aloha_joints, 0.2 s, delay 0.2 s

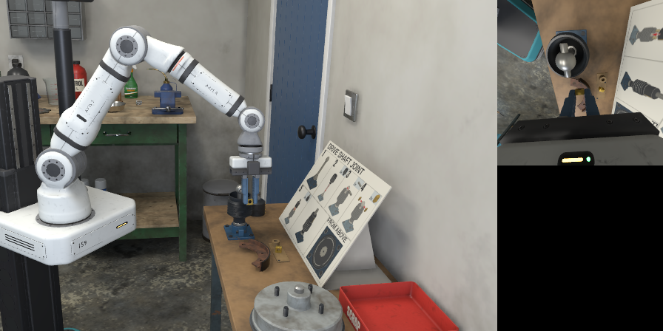R joints -27 27 99 -10 53 81, 556 223 137, 9 -11 -99, 74 67 0, 16. Torso joints 453. Camera 1177 -907 648, -46 83 -30, 87 50 4
[-0.477, 0.467, 1.728, -0.171, 0.922, 1.411, 0.15, 0.453]

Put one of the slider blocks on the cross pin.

[-0.558, 0.394, 1.796, -0.276, 0.936, 1.581, 0.00, 0.453]
